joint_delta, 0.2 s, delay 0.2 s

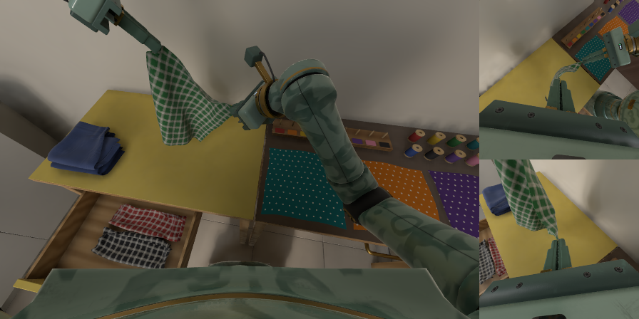R joints 45 10 -36 121 66 -108 33, 506 11 988, 53 55 -65, 80 -59 15, 2. L joints 110 52 -81 98 136 -87 6, 545 173 1125, 23 -53 -82, -92 -39 0, 2. Torso joints 285. Base. Head 0 58. Camera 157 0 1306, 53 0 -85, 0 -100 0

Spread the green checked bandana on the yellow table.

R631523475446750325603498 L458496522449571446359498 B500500500
